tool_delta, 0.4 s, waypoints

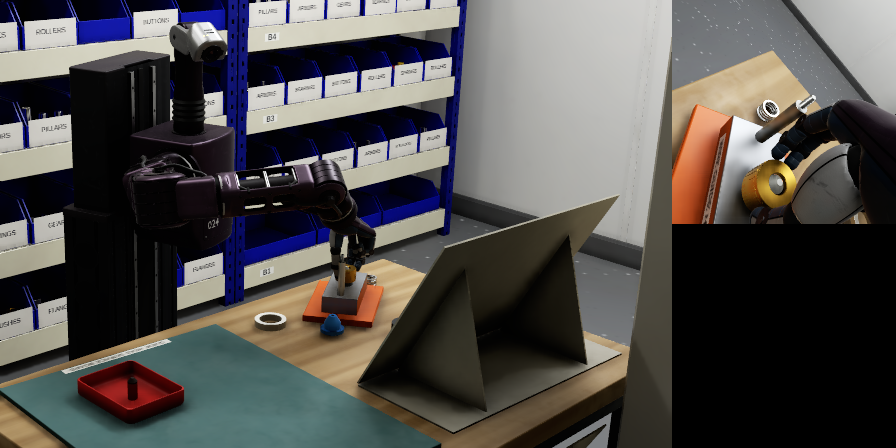R 46 685 1837, 0 100 0, 55 0 84, 38, tips 12 14 104, 20 65 105, 6 65 105, -8 34 55, -18 32 50. Base. Camera 759, 1 31 95, 100 -4 0

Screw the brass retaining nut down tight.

R500500500500500508491t500501500i500492500m500491500r500500500l500500500 B500500500
